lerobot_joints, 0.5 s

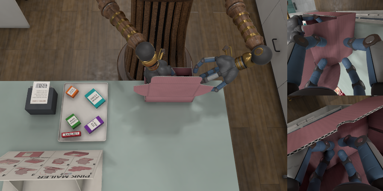R joints -76 -17 44 104 27 -73 6, 473 -8 861, 14 40 -91, 88 37 30, 19, tips 0 -15 173, 23 0 178, 0 23 178, -17 1 175. L joints -24 -9 35 104 54 -100 -52, 478 146 953, 5 -75 -66, -64 48 -60, 67, tips 0 41 179, 41 0 179, 0 -45 178, -41 0 179. Torso joints 599. Base. Camera 1035 -171 2040, -40 4 -92, 2 100 4
{"right_j1.pos": -76.3, "right_j2.pos": -16.5, "right_j3.pos": 44.4, "right_j4.pos": 104.5, "right_j5.pos": 27.2, "right_j6.pos": -72.7, "right_j7.pos": 5.9, "right_grip.pos": 10, "right_thumb_x.pos": 0.0, "right_thumb_y.pos": -15.3, "right_thumb_z.pos": 173.5, "right_index_x.pos": 23.4, "right_index_y.pos": -0.2, "right_index_z.pos": 178.1, "right_middle_x.pos": -0.1, "right_middle_y.pos": 23.4, "right_middle_z.pos": 178.2, "right_ring_x.pos": -16.7, "right_ring_y.pos": 1.4, "right_ring_z.pos": 174.7, "left_j1.pos": -23.8, "left_j2.pos": -9.0, "left_j3.pos": 35.3, "left_j4.pos": 104.4, "left_j5.pos": 54.4, "left_j6.pos": -99.6, "left_j7.pos": -51.7, "left_grip.pos": 34, "left_thumb_x.pos": 0.0, "left_thumb_y.pos": 41.3, "left_thumb_z.pos": 179.0, "left_index_x.pos": 41.2, "left_index_y.pos": -0.2, "left_index_z.pos": 178.7, "left_middle_x.pos": 0.2, "left_middle_y.pos": -45.0, "left_middle_z.pos": 178.5, "left_ring_x.pos": -41.3, "left_ring_y.pos": -0.2, "left_ring_z.pos": 178.9, "t1.pos": 599.3, "forward.pos": 0.0, "left.pos": 0.0, "turn_left.pos": 0.0}

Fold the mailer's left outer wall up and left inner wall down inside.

{"right_j1.pos": -76.4, "right_j2.pos": -16.4, "right_j3.pos": 44.3, "right_j4.pos": 103.5, "right_j5.pos": 27.1, "right_j6.pos": -71.9, "right_j7.pos": 5.5, "right_grip.pos": 14, "right_thumb_x.pos": 0.0, "right_thumb_y.pos": -24.3, "right_thumb_z.pos": 178.5, "right_index_x.pos": 23.5, "right_index_y.pos": -0.2, "right_index_z.pos": 178.0, "right_middle_x.pos": -0.2, "right_middle_y.pos": 23.6, "right_middle_z.pos": 178.2, "right_ring_x.pos": -23.1, "right_ring_y.pos": 0.2, "right_ring_z.pos": 178.1, "left_j1.pos": -26.3, "left_j2.pos": -11.3, "left_j3.pos": 30.6, "left_j4.pos": 107.2, "left_j5.pos": 48.2, "left_j6.pos": -93.3, "left_j7.pos": -46.9, "left_grip.pos": 34, "left_thumb_x.pos": 0.0, "left_thumb_y.pos": 42.4, "left_thumb_z.pos": 179.0, "left_index_x.pos": 42.9, "left_index_y.pos": -0.2, "left_index_z.pos": 178.8, "left_middle_x.pos": 0.4, "left_middle_y.pos": -43.0, "left_middle_z.pos": 178.9, "left_ring_x.pos": -43.2, "left_ring_y.pos": -0.2, "left_ring_z.pos": 178.9, "t1.pos": 598.6, "forward.pos": 0.0, "left.pos": 0.0, "turn_left.pos": 0.0}
